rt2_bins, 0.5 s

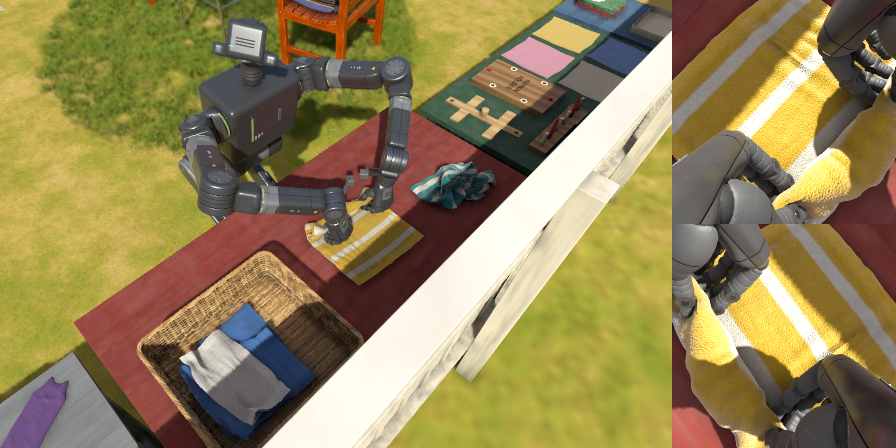R 475 -77 820, -66 0 -75, 71 34 -62, 5, tips 16 35 125, 21 57 126, 3 53 125, -13 49 122, -28 49 109. L 486 74 819, -66 0 -75, -71 34 62, 3, tips 20 -33 125, 23 -53 126, 5 -48 126, -13 -48 121, -28 -49 110. Base. Camera 1072 -704 1951, -41 45 -79, 72 69 2

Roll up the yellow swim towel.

0 130 128 126 128 134 128 255 128 128 128 128 128 128 128 128 128 128 128 128 128 128 128 130 128 126 127 135 128 255 128 128 128 128 128 128 128 128 128 128 128 128 128 128 128 128 128 128
